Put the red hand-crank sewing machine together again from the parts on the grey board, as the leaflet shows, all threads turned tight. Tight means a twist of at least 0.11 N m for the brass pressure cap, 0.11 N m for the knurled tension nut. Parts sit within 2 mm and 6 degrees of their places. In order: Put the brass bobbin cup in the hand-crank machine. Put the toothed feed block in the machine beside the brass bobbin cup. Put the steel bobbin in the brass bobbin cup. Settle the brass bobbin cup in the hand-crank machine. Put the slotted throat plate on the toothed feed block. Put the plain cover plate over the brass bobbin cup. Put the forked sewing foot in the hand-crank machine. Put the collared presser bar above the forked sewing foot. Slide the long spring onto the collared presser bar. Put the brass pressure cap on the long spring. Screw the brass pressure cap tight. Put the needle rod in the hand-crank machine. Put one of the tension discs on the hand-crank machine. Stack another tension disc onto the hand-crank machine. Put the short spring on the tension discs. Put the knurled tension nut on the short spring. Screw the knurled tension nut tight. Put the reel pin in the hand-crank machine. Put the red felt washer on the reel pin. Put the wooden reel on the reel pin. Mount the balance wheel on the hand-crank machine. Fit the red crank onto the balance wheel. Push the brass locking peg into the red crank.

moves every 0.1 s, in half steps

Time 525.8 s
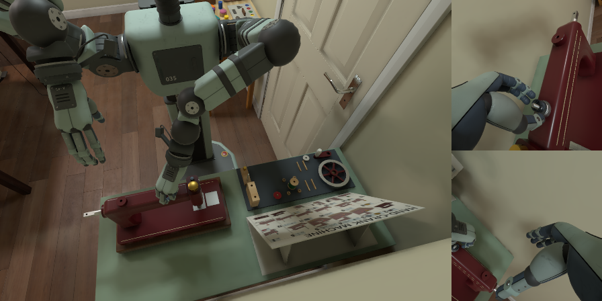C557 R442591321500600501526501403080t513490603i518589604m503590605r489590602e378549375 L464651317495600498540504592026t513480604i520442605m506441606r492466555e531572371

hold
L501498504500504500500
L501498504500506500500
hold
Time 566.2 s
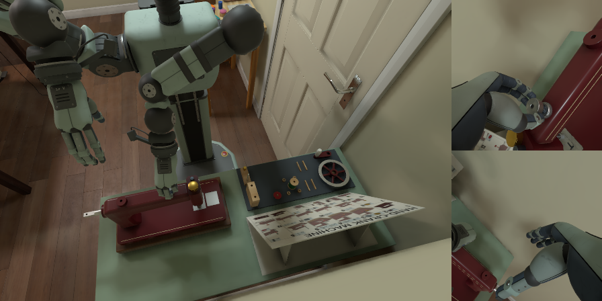C557 R442591321500600500526500403080t513490603i518589604m503590605r489590602e378549375 L464647318500600500491500600021t513479605i520445606m505445606r492466555e511566373

L501498502500522500500t500496499i500501499m500502499
L501498504500544500500t501489498i499502499m500503498r500500499
L502498506500564500500t501484496i499503498m500504497r500500497
L503498505499580503500i499505498m500505497e585518498
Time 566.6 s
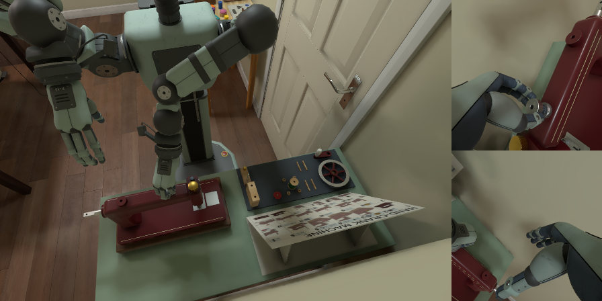C557 R442591321500600501526501403080t513490603i518589604m503590605r489590602e378549375 L463647318501600500522500598019t513477605i520445605m505446605r492466554e521566373

L502498503499586503500i499506498m500507497
L501498502500586500500i499507499r500500498
L501498502500586500500r500500498
L501498502500588500500t499488497r500500498
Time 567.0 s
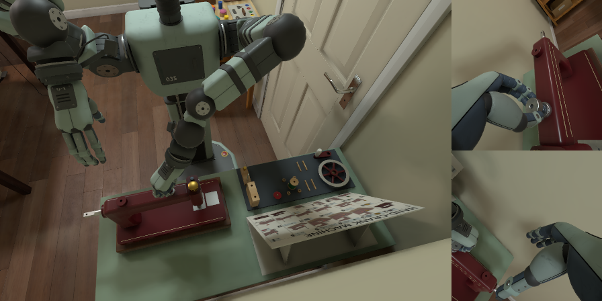C557 R442591320500600500526501403080t513490603i518589604m503590605r489590602e378549376 L464647318501600500577499564018t514476604i520446605m505446605r492466551e534570373

L501498502501588502500
L501498502501586502500r500500498
L501498502498586501500
L501498502498588501500
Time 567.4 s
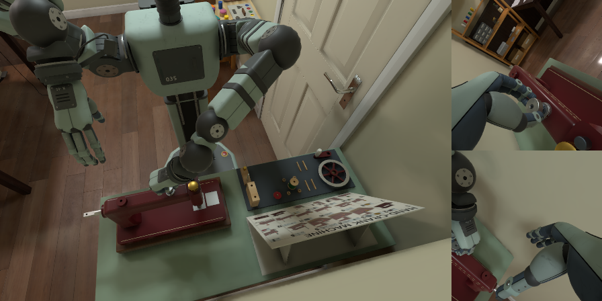C557 R442591320500600500526501403080t513490603i518589604m503590605r489590602e378549376 L464647318500600500600500502018t513477605i520446606m505446605r492466549e530575369

L501498502500586500500r500499498
L501498502500582500500
L501498502500572500500
L501498502500556500500
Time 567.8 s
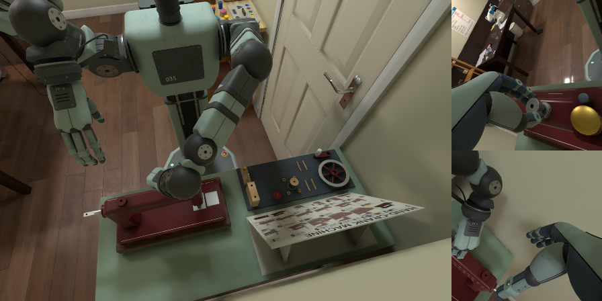C557 R442591320500600500526501403080t513490603i518589604m503590605r489590602e378549376 L464647318500600500582500443018t513477605i520446606m505446605r492465547e515581365

L502498503499530498500r499499500
hold
hold
hold
hold
